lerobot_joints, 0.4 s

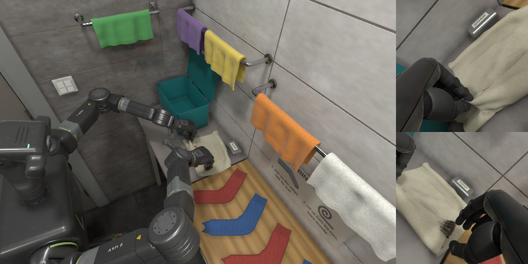R joints 121 15 -117 95 -117 48 -93, 576 44 942, 14 14 -98, 96 24 17, 26, tips 15 26 125, 21 67 125, 4 67 125, -13 67 121, -28 70 109. L joints 97 50 -95 98 54 -56 51, 617 230 887, 14 3 -99, -98 14 -13, 0, tips 13 -40 125, 23 -48 125, 4 -50 126, -12 -47 122, -27 -49 109. Torso joints 215. Base. Camera 310 -476 1755, 30 61 -73, 90 -44 0
{"right_j1.pos": 121.0, "right_j2.pos": 14.6, "right_j3.pos": -116.6, "right_j4.pos": 95.5, "right_j5.pos": -117.2, "right_j6.pos": 47.7, "right_j7.pos": -93.3, "right_grip.pos": 27, "right_thumb_x.pos": 15.4, "right_thumb_y.pos": 26.1, "right_thumb_z.pos": 124.5, "right_index_x.pos": 20.7, "right_index_y.pos": 67.2, "right_index_z.pos": 125.3, "right_middle_x.pos": 4.1, "right_middle_y.pos": 66.9, "right_middle_z.pos": 125.1, "right_ring_x.pos": -12.9, "right_ring_y.pos": 67.1, "right_ring_z.pos": 121.2, "right_little_x.pos": -27.6, "right_little_y.pos": 69.7, "right_little_z.pos": 109.4, "left_j1.pos": 97.3, "left_j2.pos": 50.0, "left_j3.pos": -94.6, "left_j4.pos": 97.7, "left_j5.pos": 54.1, "left_j6.pos": -55.8, "left_j7.pos": 51.5, "left_grip.pos": 0, "left_thumb_x.pos": 12.7, "left_thumb_y.pos": -40.4, "left_thumb_z.pos": 125.0, "left_index_x.pos": 22.9, "left_index_y.pos": -48.0, "left_index_z.pos": 125.0, "left_middle_x.pos": 3.8, "left_middle_y.pos": -50.0, "left_middle_z.pos": 126.4, "left_ring_x.pos": -12.2, "left_ring_y.pos": -47.4, "left_ring_z.pos": 121.9, "left_little_x.pos": -27.5, "left_little_y.pos": -48.8, "left_little_z.pos": 109.4, "t1.pos": 215.5, "forward.pos": 0.0, "left.pos": 0.0, "turn_left.pos": 0.0}

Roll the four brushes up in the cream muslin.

{"right_j1.pos": 121.0, "right_j2.pos": 14.6, "right_j3.pos": -116.6, "right_j4.pos": 95.5, "right_j5.pos": -117.2, "right_j6.pos": 47.7, "right_j7.pos": -93.3, "right_grip.pos": 27, "right_thumb_x.pos": 15.4, "right_thumb_y.pos": 26.2, "right_thumb_z.pos": 124.5, "right_index_x.pos": 20.7, "right_index_y.pos": 67.1, "right_index_z.pos": 125.3, "right_middle_x.pos": 4.1, "right_middle_y.pos": 66.9, "right_middle_z.pos": 125.1, "right_ring_x.pos": -12.8, "right_ring_y.pos": 66.6, "right_ring_z.pos": 121.2, "right_little_x.pos": -27.5, "right_little_y.pos": 69.8, "right_little_z.pos": 109.4, "left_j1.pos": 96.9, "left_j2.pos": 49.8, "left_j3.pos": -94.6, "left_j4.pos": 97.3, "left_j5.pos": 53.7, "left_j6.pos": -55.1, "left_j7.pos": 51.5, "left_grip.pos": 0, "left_thumb_x.pos": 17.1, "left_thumb_y.pos": -63.1, "left_thumb_z.pos": 116.0, "left_index_x.pos": 19.6, "left_index_y.pos": -37.2, "left_index_z.pos": 120.6, "left_middle_x.pos": 4.9, "left_middle_y.pos": -42.1, "left_middle_z.pos": 122.2, "left_ring_x.pos": -12.2, "left_ring_y.pos": -47.9, "left_ring_z.pos": 122.0, "left_little_x.pos": -27.1, "left_little_y.pos": -49.1, "left_little_z.pos": 109.3, "t1.pos": 215.5, "forward.pos": 0.0, "left.pos": 0.0, "turn_left.pos": 0.0}
